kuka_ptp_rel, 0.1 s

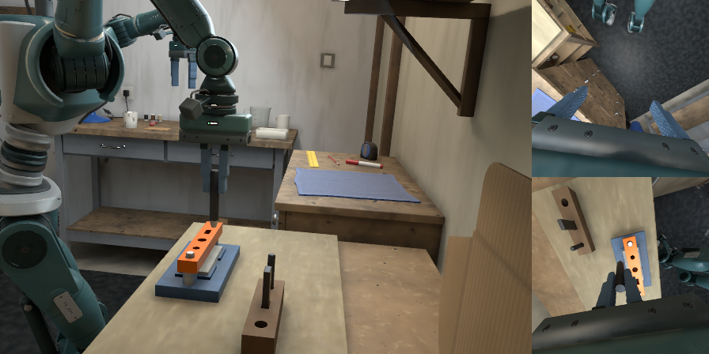R joints 6 147 -61 120 -35 39 96, 189 -541 213, 0 -1 -100, -75 66 -1, 15. L joints 111 28 -85 100 -69 101 -105, 409 80 351, 0 0 -100, 0 100 0, 110. Torso joints 438. Base. Camera -165 -1198 409, 56 80 -23, 83 -56 5

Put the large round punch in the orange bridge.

R: PTP_REL {A1 0.16, A2 -0.58, A3 0.97, A4 3.06, A5 -3.28, A6 -2.08, A7 4.62}
R: GRIP(0.0)
L: PTP_REL {A1 0.02, A2 -0.03, A3 0.01, A4 0.02, A5 0.01, A6 0.00, A7 0.05}
